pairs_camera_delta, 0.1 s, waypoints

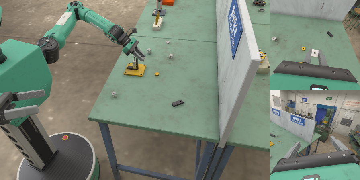R -267 30 585, 96 -17 20, 25 32 -91, 110. L 44 -192 1268, 73 64 23, -38 66 -65, 23. Base. Camera 916, -6 -72 -69

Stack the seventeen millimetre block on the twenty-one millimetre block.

R: position x=+0 y=+0 z=+0 rotation rx=+0.0 ry=+0.1 rz=+0.0 | L: position x=-36 y=-37 z=+24 rotation rx=-0.1 ry=+1.2 rz=+1.2 grip=-23 | base forward=+0 left=-1 turn_left=+0.0
